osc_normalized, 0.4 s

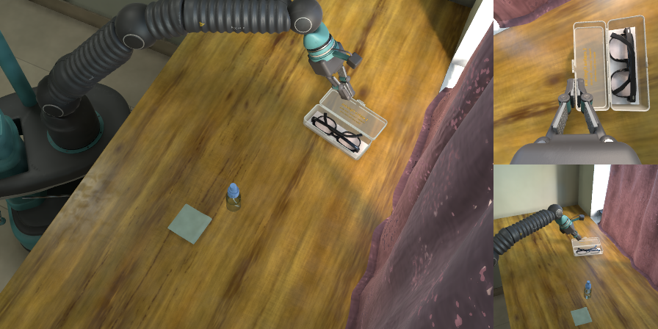R 746 -380 44, 40 -42 -82, -85 -50 -16, 2. Camera 251 -1048 1098, 17 46 -87, 95 -32 1

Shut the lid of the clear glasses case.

[-0.031, -0.018, 0.076, 0.173, -0.287, -0.001, 1.00]
